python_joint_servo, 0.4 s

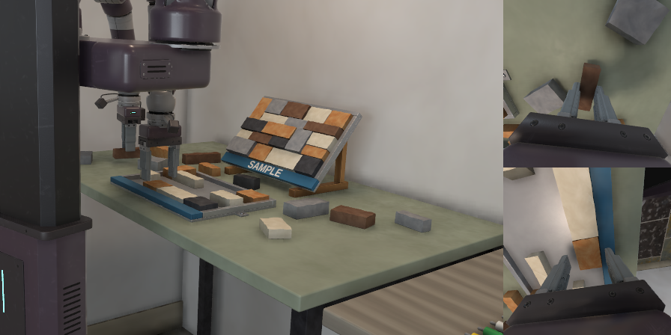R joints -50 70 5 105 7 0 -30, 286 82 54, 0 0 -100, -96 28 0, 65. L joints 25 67 24 63 0 25 -55, 473 386 55, 1 0 -100, 49 87 1, 28. Torso joints 902. Base. Camera -817 -956 413, 80 55 -22, 58 -82 5
right.servo_j([-0.875, 1.215, 0.091, 1.826, 0.117, 0.009, -0.531])
right.gripper.move(0.065)
left.servo_j([0.442, 1.168, 0.421, 1.107, 0.000, 0.435, -0.952])
left.gripper.move(0.028)
torso.move(0.902)
base.move(0.000, 0.000, 0.000)

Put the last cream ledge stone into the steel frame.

right.servo_j([-0.683, 1.050, 0.238, 2.084, -0.002, -0.233, -0.517])
left.servo_j([0.301, 0.856, 0.576, 1.433, 0.012, 0.276, -1.155])
left.gripper.move(0.017)
